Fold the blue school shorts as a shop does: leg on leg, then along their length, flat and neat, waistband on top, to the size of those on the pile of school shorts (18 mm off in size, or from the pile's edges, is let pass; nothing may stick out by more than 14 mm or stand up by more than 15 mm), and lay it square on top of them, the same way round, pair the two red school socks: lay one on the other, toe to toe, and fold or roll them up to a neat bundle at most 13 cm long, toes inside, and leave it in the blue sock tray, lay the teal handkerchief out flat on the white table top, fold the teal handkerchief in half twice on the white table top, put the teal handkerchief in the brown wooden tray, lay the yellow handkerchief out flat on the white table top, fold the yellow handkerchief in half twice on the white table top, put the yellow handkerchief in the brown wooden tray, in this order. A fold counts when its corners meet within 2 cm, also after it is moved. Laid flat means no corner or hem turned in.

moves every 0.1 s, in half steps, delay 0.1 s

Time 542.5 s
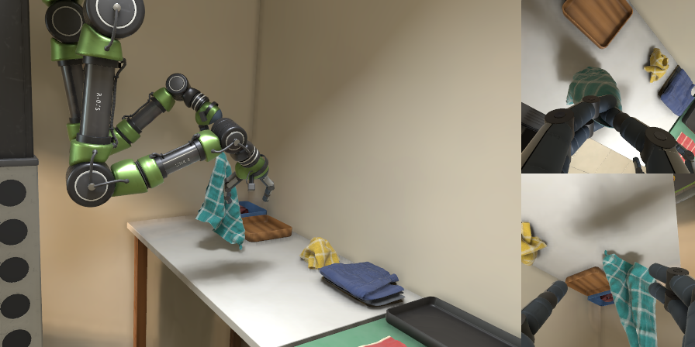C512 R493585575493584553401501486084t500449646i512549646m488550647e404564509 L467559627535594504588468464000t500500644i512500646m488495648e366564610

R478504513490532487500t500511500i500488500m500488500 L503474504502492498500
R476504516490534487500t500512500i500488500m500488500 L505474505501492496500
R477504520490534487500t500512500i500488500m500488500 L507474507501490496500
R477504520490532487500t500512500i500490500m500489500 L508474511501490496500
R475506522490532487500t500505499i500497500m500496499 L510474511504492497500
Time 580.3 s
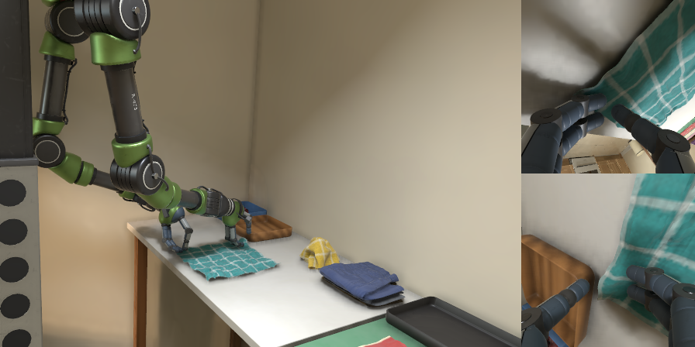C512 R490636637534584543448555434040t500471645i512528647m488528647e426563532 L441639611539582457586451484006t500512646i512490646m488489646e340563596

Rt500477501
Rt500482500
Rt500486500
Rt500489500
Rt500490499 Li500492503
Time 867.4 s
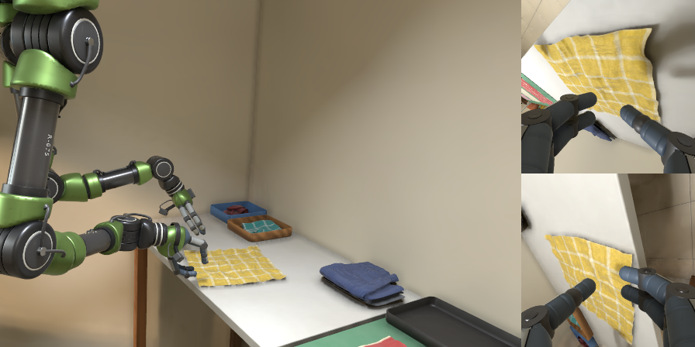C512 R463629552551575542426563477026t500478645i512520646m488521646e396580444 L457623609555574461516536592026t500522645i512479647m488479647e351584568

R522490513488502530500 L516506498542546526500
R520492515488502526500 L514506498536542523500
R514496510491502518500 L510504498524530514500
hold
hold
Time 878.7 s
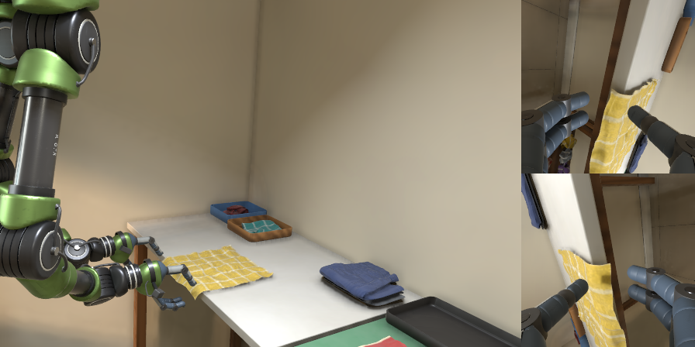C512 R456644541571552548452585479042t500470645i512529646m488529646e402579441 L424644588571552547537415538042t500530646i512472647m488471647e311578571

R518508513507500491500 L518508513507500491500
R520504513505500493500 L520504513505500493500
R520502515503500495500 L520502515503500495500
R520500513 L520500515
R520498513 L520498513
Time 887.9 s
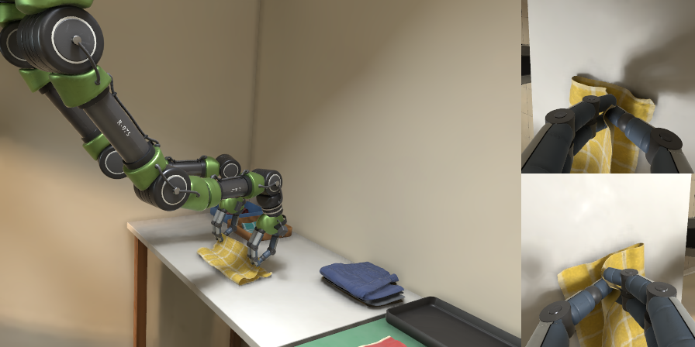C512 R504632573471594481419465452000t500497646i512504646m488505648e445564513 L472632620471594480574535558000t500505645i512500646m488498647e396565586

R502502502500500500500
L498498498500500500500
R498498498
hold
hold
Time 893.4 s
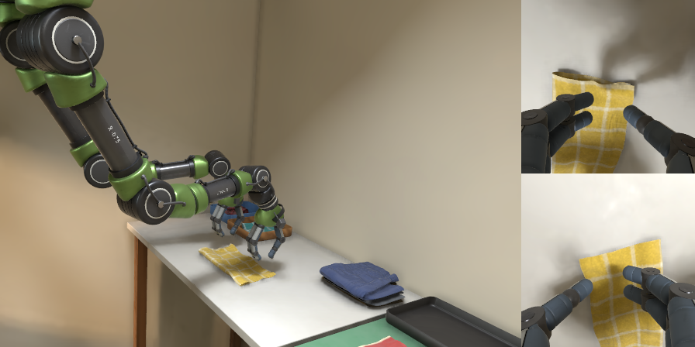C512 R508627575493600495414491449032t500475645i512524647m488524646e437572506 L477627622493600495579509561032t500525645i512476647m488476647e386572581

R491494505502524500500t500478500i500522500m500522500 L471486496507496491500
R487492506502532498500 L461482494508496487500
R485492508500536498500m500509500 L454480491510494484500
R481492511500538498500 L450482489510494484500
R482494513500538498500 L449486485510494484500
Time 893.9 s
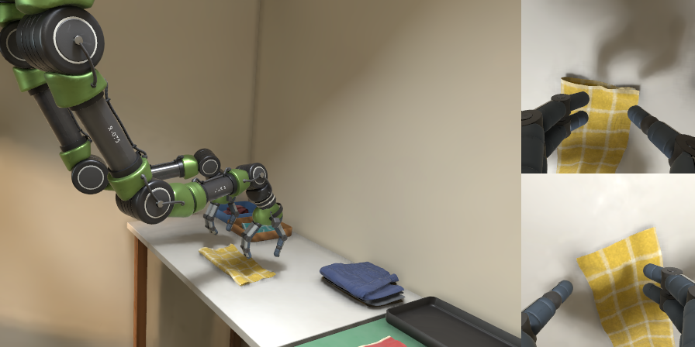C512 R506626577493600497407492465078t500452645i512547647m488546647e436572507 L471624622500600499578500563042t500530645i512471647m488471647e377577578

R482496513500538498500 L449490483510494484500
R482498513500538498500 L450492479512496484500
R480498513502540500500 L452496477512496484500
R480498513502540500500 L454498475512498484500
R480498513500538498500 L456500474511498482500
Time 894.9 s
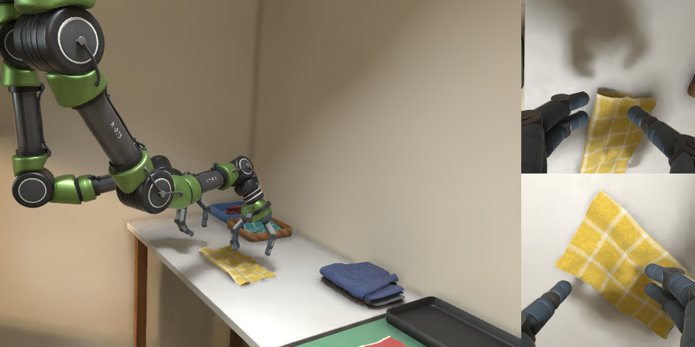C512 R498626583494600501402494521080t500451645i512548647m488547647e435568515 L451623613525595517571470564042t500530645i512471647m488471647e344584564

R478502515500540500500 L451508469511500482500
R478502517500538500500 L453508469513500480500
R480502517500538500500 L453508471513500480500
R482502515500538498500 L453508469513500482500
R482504513500536498500 L454510466511500482500
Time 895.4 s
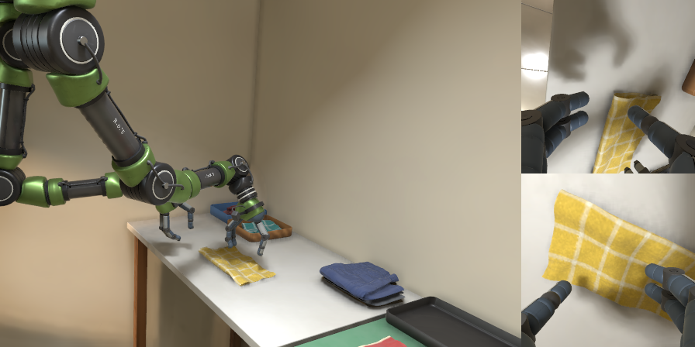C512 R494627587496600502413495548080t500451645i512548647m488547647e435564521 L441624607538589525565455561042t500530645i512471647m488471647e326582559

R482506513500536498500 L456512464513500482500
R482506513500534500500 L458514462513500480500
R484508513498534500500 L459514460513500480500
R484508513498534500500 L463516457511502480500
R484510513498534500500 L465518457511502482500
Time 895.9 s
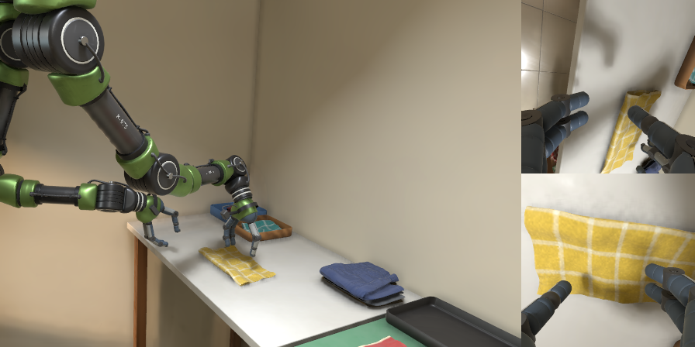C512 R490628590497600503428496570080t500451645i512548647m488547647e436560527 L432627600549580534558441556042t500530645i512471647m488471647e310578559

R483510511500534500500 L467520456513500482500
R485510510500532500500 L469518454513500482500
R487510508500530500500 L471518456513500480500
R489508508500526500500 L476516461510500484500
R491508505500522500500 L483512470508500487500
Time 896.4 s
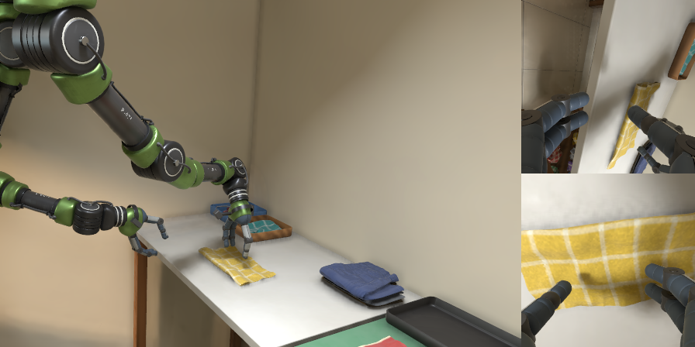C512 R487631593498600503448497585080t500451645i512548647m488547647e438553533 L425631591560569540549429550042t500530645i512471647m488471647e303575568

L491506481
hold
hold
hold
hold
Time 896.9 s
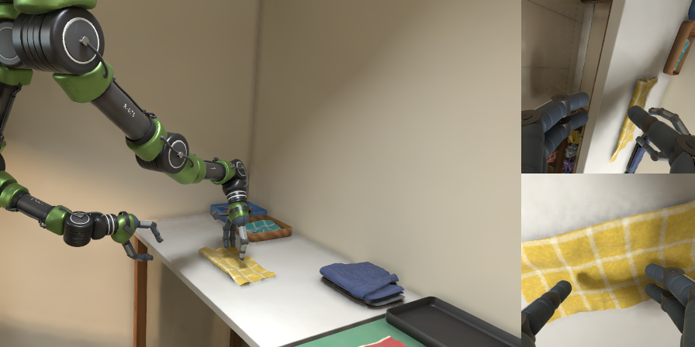C512 R486632594499600503456497590080t500451645i512548647m488547647e440549536 L423632588564564543545424547042t500530645i512471647m488471647e303575573

hold
R502500498 L500500498
L502500498
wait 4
R500496498e500504500
Re497518496 L500498498e496512499
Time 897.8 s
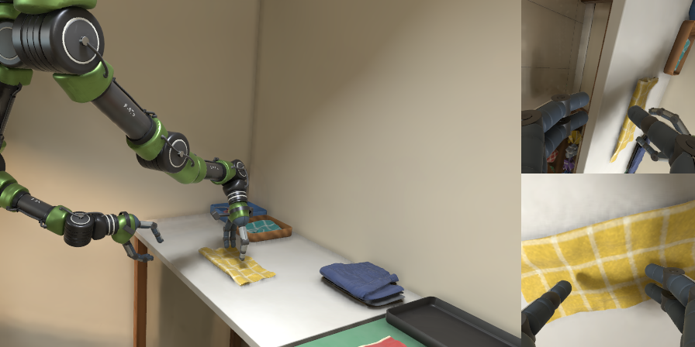C512 R486632594498600503456497590080t500451645i512548647m488547647e440549537 L424632588564564543545424547042t500530645i512471647m488471647e303575573

Re495536493 Le492520499
Re494550489 Le488528502
Re494556489 Le486534502
Re495556491 Le486538502
Re497554492 Le488538502
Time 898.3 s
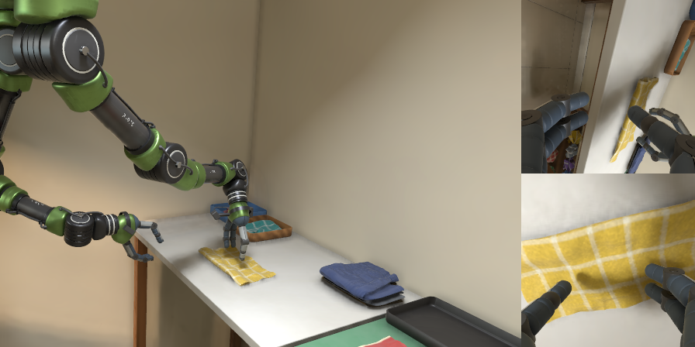C512 R486632594499600503456497590080t500451645i512548647m488547647e439557535 L424632588564564542545424547042t500530645i512471647m488471647e302579573

Re497546494 Le490534502
R499500496e498536498 Le492528501
Re500524500 L499500496
hold
hold
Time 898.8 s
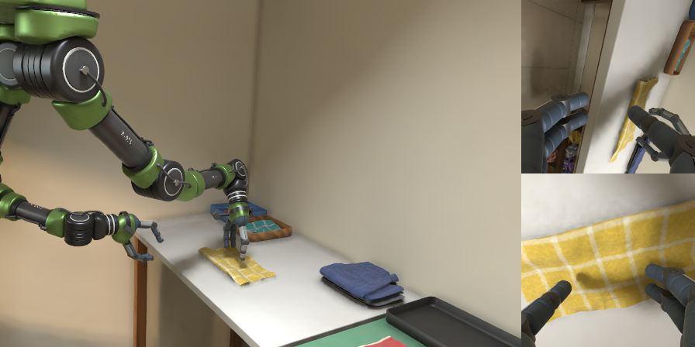C512 R486632594499600503456497590080t500451645i512548647m488547647e438566533 L424632588564564543545424547042t500530645i512471647m488471647e299586574

hold
R500500498
R498508500498500498500
R498518500495502497500
R498524498
R499526496497500496500
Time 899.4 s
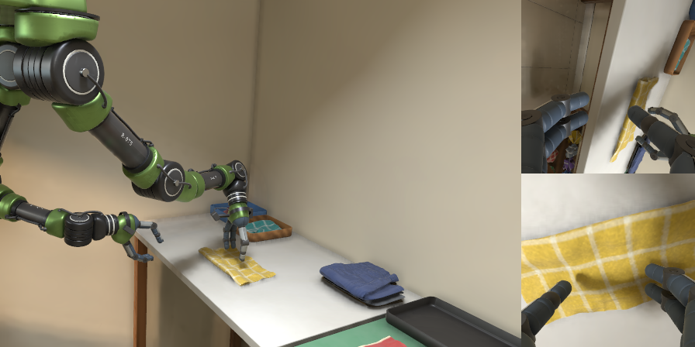C512 R486633595499600501456498590080t500451645i512548647m488547647e438566534 L424632588564564543545424547042t500530645i512471647m488471647e299586574

R499526496
R500524498 L500498498
R500520498500500500500
R500516498
R500512498
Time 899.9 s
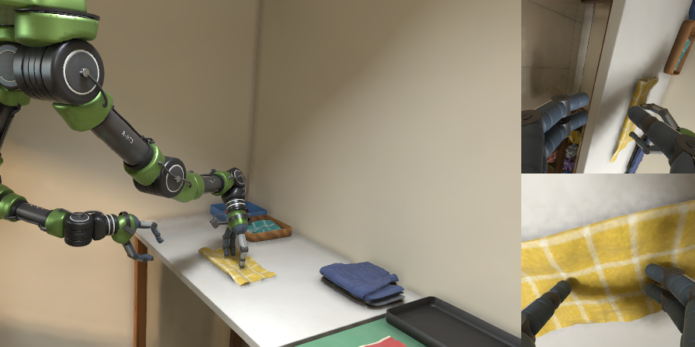C512 R486639594501600500456500590080t500451645i512548647m488547647e439564536 L424632588564564543545424547042t500530645i512471647m488471647e299586574

R499510496
R497504496500494500500
R495502495500488500500
R495500495500480500500
R495500493500478500500
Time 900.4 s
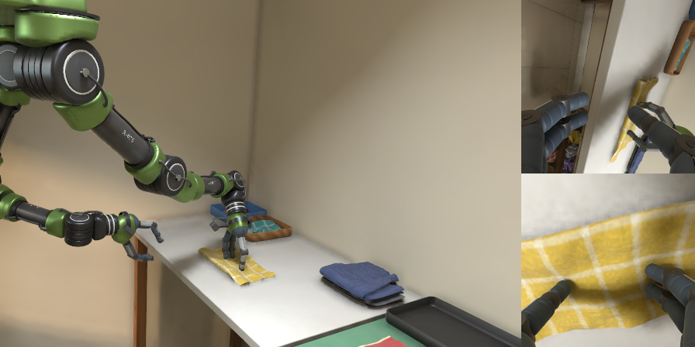C512 R486641594500600500454500589080t500451645i512548647m488548647e439564536 L424632588564564543545424547042t500530645i512471647m488471647e299586574

R493500495500474500500
R493500493500472500500
R493500495500470500500
R495500495500468500500
R495500495500466498500
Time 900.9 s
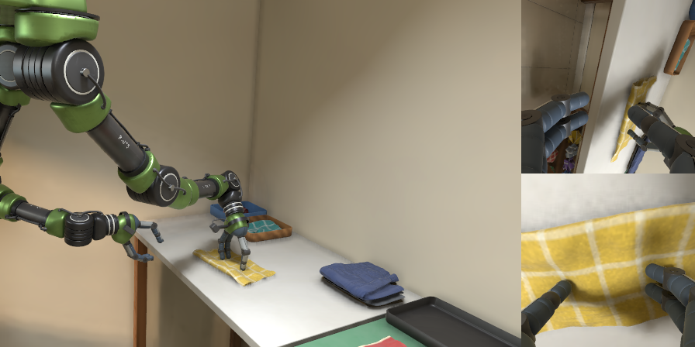C512 R485641594500600500438500579080t500451645i512548647m488548647e435570532 L424632588564564543545424547042t500530645i512471647m488471647e299586574

R495500493500464498500m500501500
R495500493500464498500
R495500495500464500500
R495500495500462500500
R495500495500460500500
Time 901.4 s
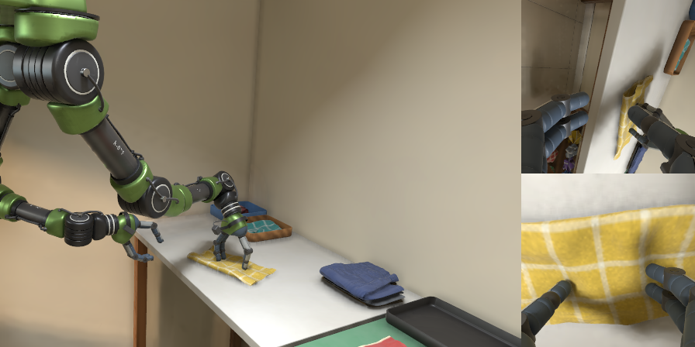C512 R484641593500600500420500560080t500451645i512548647m488548647e432576526 L424632588564564543545424547042t500530645i512471647m488471647e299586574

R495500495500460498500
R495500495500460498500
R495500495500460498500
R495500495500460500500
R495500495500460500500m500500499
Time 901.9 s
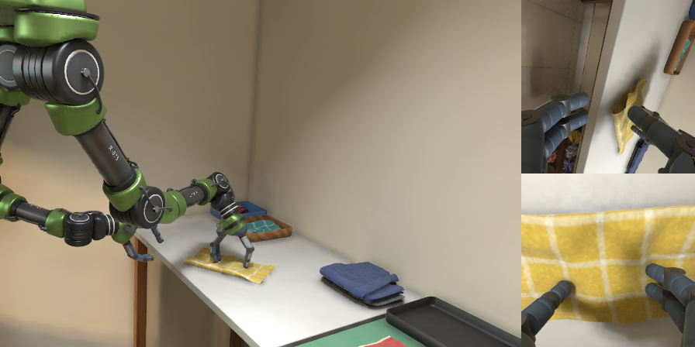C512 R483641592500600500406500534080t500451645i512548647m488548647e429581521 L424632588564564543545424547042t500530645i512471647m488471647e299587574

R495500495500460500500
R495500493500460498500i500499500
R493500493500460498500
R491500493500462500500m500500501
R491500491500464500500
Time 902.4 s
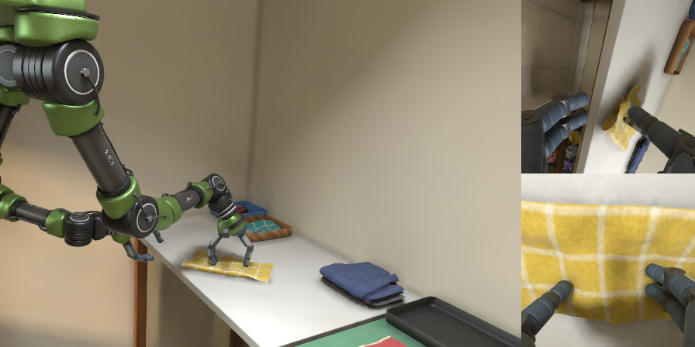C512 R482641592500600500400500505080t500451645i512548646m488548646e426585515 L424632588564564543545424547042t500530645i512471647m488471647e299587574

R488500490500466500500
R486500488500466500500
R484500486502468500500
R481500485502470500500
R480500485500472500500m500501500
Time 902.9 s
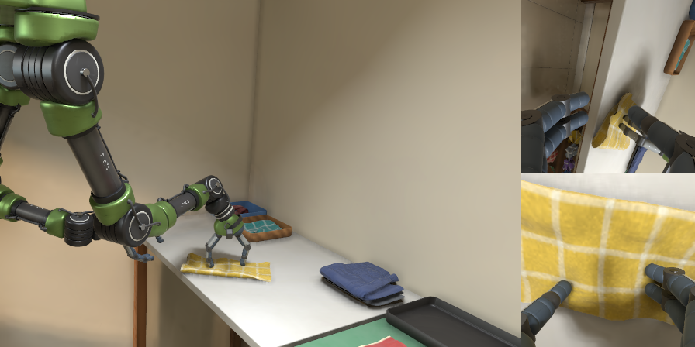C512 R480641590500600500402500478079t500451645i512548646m488547647e424588509 L424632588564564543545424547042t500530645i512471647m488471647e299587574

R480500485500474500500
R480500485500476498500
R480500485500478498500
R480500485500484500500
R480502485i500501500
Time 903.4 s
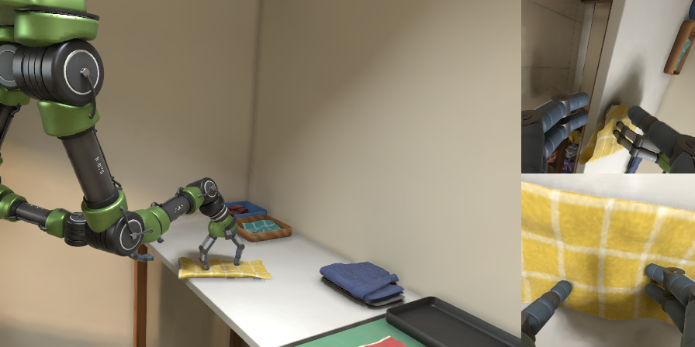C512 R476641587501600500408500460079t500451645i512548646m488547647e420591503 L424632588564564543545424547042t500530645i512471647m488471647e299587574

R484500486m500502500
R486500490
R489500492
R491500493
hold
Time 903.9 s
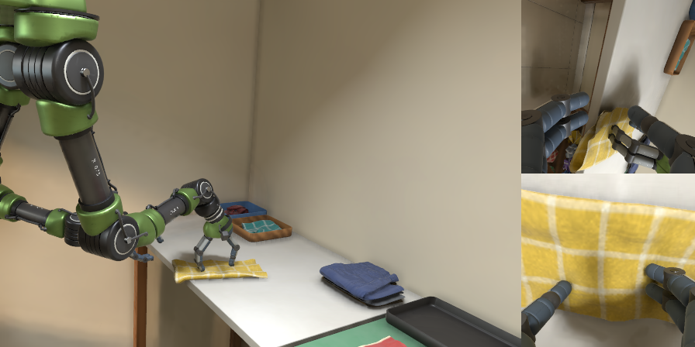C512 R472641585500600500410500457080t500451645i512548646m488548647e418593500 L424632588564564543545424547042t500530645i512471647m488471647e299587574

hold
hold
R500502500
R500504500
R498504500502496498500
R498504498502492498500
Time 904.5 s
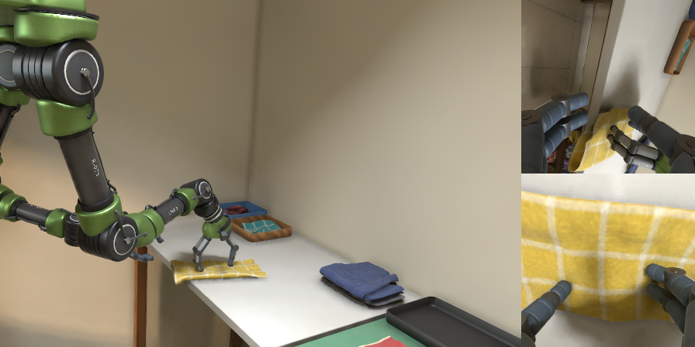C512 R472641585500600500410500457081t500451645i512548646m488549646e418593500 L424632588564564543545424547042t500530645i512471647m488471647e299587574

R496504501502488498500
R496504501500484500500m500500501
R496504501500482500500i500499501
R496504499500482498500
R496504499502480498500
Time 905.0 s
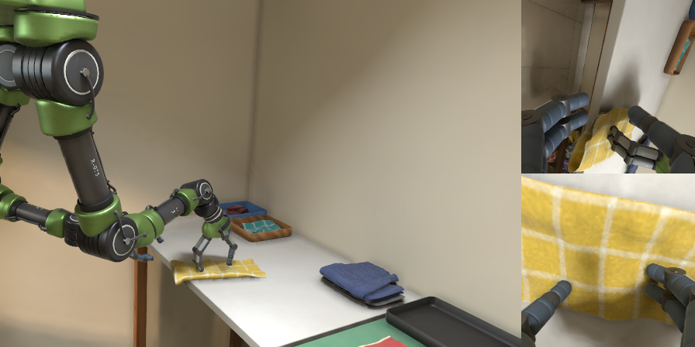C512 R471641586499600500415499448080t500451645i512549647m488548647e418593499 L424632588564564543545424547042t500530645i512471647m488471647e299587574

R496504499502480498500
R496506499502480498500m500501500
R498506498500482498500
R498506498500484498500
R497506496500488498500
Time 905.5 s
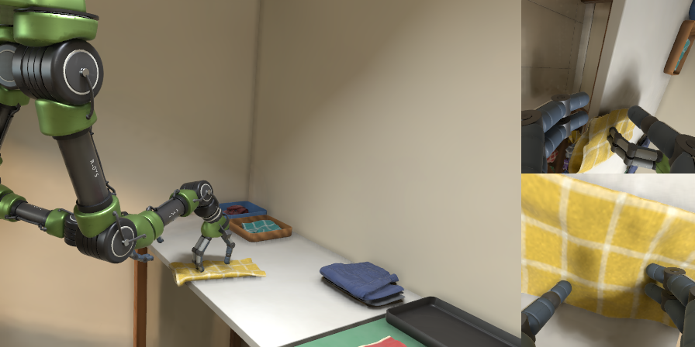C512 R470641586500600500423500436080t500451645i512549647m488548647e418593498 L424632588564564543545424547042t500530645i512471647m488471647e299587574

R497506496502492498500i500498500
hold
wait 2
R499506494m500502500
R497506492
R493506491i500498500
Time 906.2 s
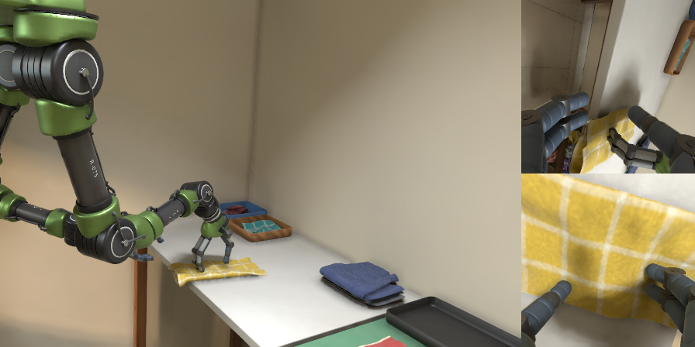C512 R470641586500600500426500433080t500451645i512548647m488547647e418593498 L424632588564564543545424547042t500530645i512471647m488471647e299587574

R490504489
R493498491
R495488495m500503500
R497478496
R500470498i500501500m500501500
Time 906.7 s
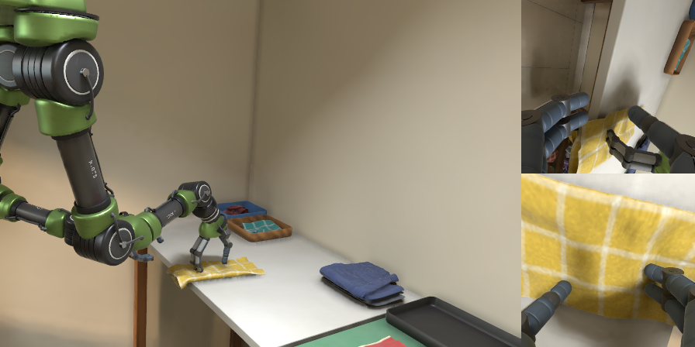C512 R469641585500600500426500433079t500451645i512547647m488548647e417594497 L424632588564564543545424547042t500530645i512471647m488471647e299587574

R499476496500500500500m500499500
hold
Ri500501500
hold
hold
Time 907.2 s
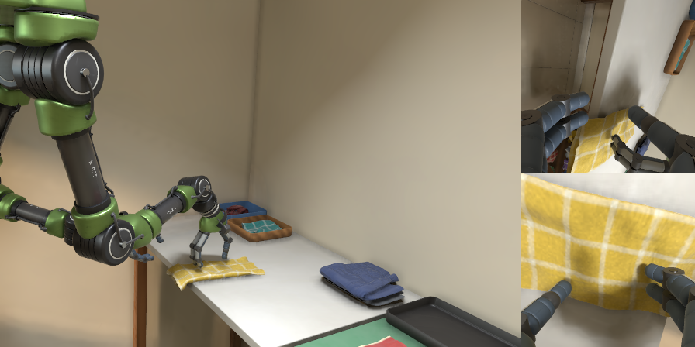C512 R469637585500600500426500433080t500451645i512547647m488549647e417594497 L424632588564564543545424547042t500530645i512471647m488471647e299587574

R497492496504502497500t500509500i500491500m500491500
R495484493505504495500t500512500i500488500m500488500
R492476485509506493500t500512500i500488500m500488500
R486472476511508490500t500506500i500494500m500493500
R483472470514508488500t500507499i500495499m500495499
R479476467516510485500t500503500i500497500m500497500
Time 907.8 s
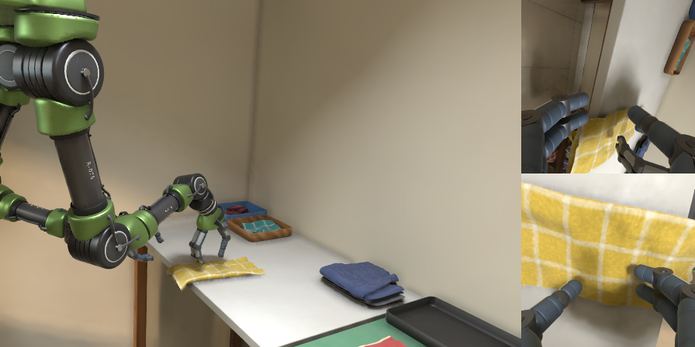C512 R468634583504600504424506435056t500463645i512536647m488536647e415595493 L424632588564564543545424547042t500530645i512471647m488471647e299587574

R478482465518510483500t500505500i500496500m500496500
R476484463520510483500t500513497i500489498m500489498
R474486463520508483500t500502500i500498500m500498500
R472486462518508485500t500497501
R472488462516506485500i500504501
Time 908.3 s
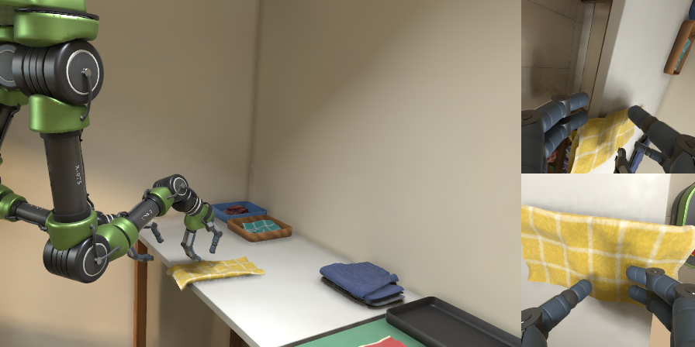C512 R463629576517597517421523443036t500474644i512527645m488528645e408598479 L424632588564564543545424547042t500530645i512471647m488471647e299587574

R472490462516506485500
R472492462516506485500 L501502496500502498500
R472494462516508487500 L503504491500504498500
R470496462518508485500 L504506487499508496500
R470496464518508485500 L506508483499510496500
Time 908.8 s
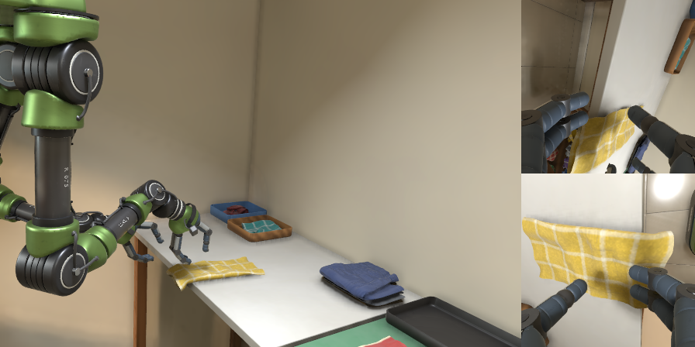C512 R458627569528592527422538451045t500468646i512531646m488531646e402598464 L424633587564564542545424547042t500530645i512471647m488471647e299587574

R468500464518506485500 L506510483499510494500
R469502466518504485500 L507512481499510494500
R468506464518504483500 L507512481499510494500
R467508467518502483500 L509510480499512494500
R467510467518502483500 L509510482497512494500
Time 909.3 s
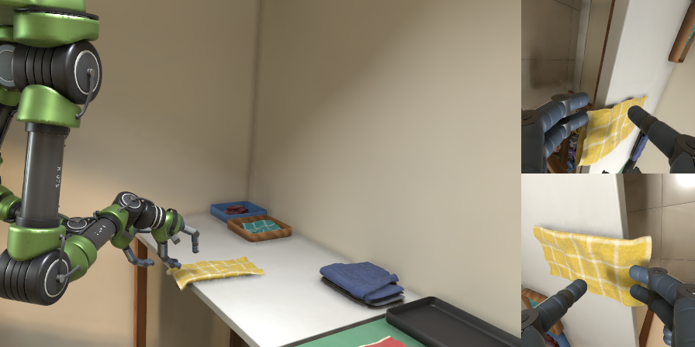C512 R451627561540584537425553460045t500468646i512531646m488531646e400595449 L426635583570562537545423544042t500530645i512471647m488471647e299587574

R467512469518502485500 L509512482497512496500
R467516469520504485500 L507512483499510496500
R469518470522504483500 L507510481499510494500
R469520472521502481500 L507512481499512494500
R472522476519502481500 L509512482497512494500
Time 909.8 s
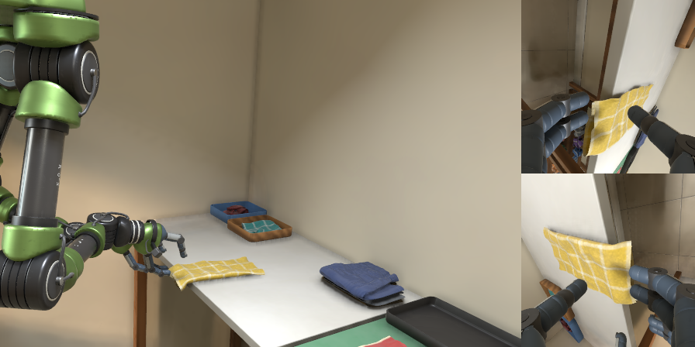C512 R445630555550572547432567470046t500468646i512531646m488531646e405592438 L428637579575559530546421541042t500530645i512471647m488471647e300587574

R473528482516500483500 L509512482499512494500
R476534486514500484500 L509510482499510494500
R480538487510500486500 L507510483499510494500
R484540490510500486500 L507510483499510494500
R489536494507500491500 L506510485499510496500
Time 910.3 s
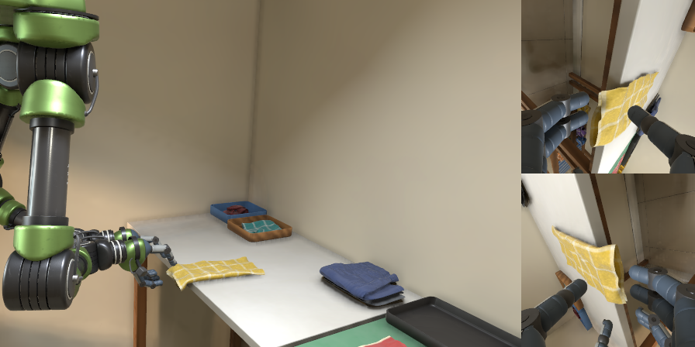C512 R439635551559559555441578479046t500468646i512531646m488531646e412591436 L430640576579556523546420538042t500530645i512471647m488471647e301587574

R493528497505500493500 L506506489499508496500
R498516498 L503504493
R498508500502500498500
L500500498
hold
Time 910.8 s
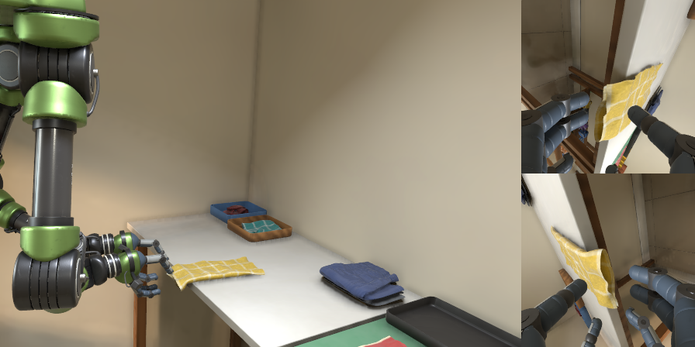C512 R438641550562554557445582483046t500468646i512531646m488531646e413591439 L431641573582554519546419536042t500530645i512471647m488471647e301588573

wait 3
R500500500
hold
hold
R502504502500500498500t500497500i500502500m500502500 L500502500500500498500t500504500i500496500m500496500
R507508503501500496500 L502506500501500496500
R511514506503500493500t500498500 L504510501503500493500
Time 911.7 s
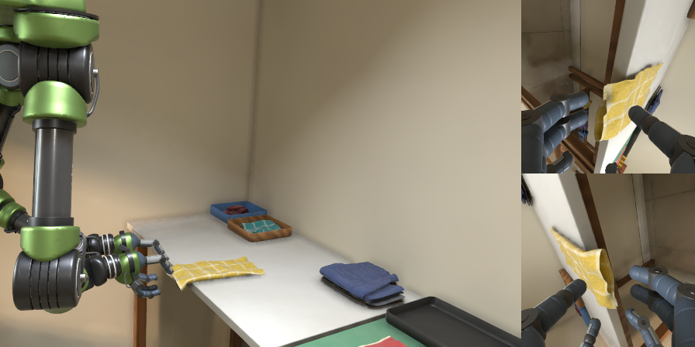C512 R438641550562553557446582483048t500467646i512531646m488532646e413592439 L431641573582554519545418536046t500532645i512470647m488469647e302588573

R513516508505500491500 L505514503505500491500
R516518510505500491500 L507514505505500491500
R518516511504500489500 L509512507505500491500
R520514513503500491500 L513510506505500491500
R522512513503502491500 L513508506503500491500
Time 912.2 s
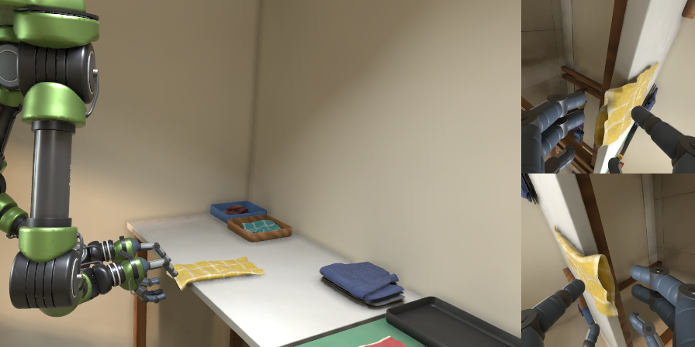C512 R442645552566547559451586485050t500466645i512532646m488533646e410593442 L433644574585548521540415534049t500534645i512468647m488468647e304589572

R522508513503502491500 L515508506503500491500
R524508513503502491500 L517504507503500491500
R524504513503502491500 L520504509503500493500
R524504514503502493500 L520504509503500493500
R524502513 L522502509
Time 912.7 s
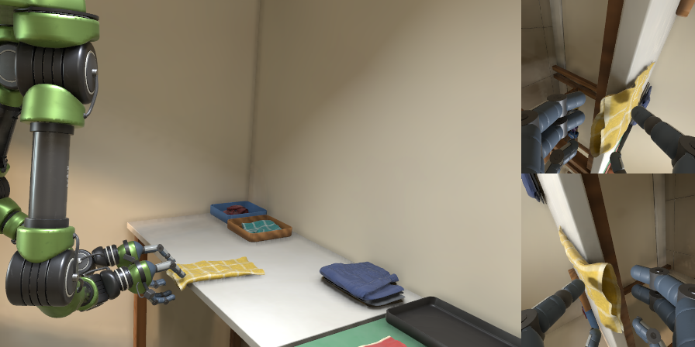C512 R447646555569542559457589487050t500466645i512532646m488533646e407594447 L436645576588543521535412532049t500534645i512468647m488468647e308591569

R522500515 L520500509
R522498513 L520498509
R522498513 L520498509
R520498511 L515500508
R516498510 L511500504
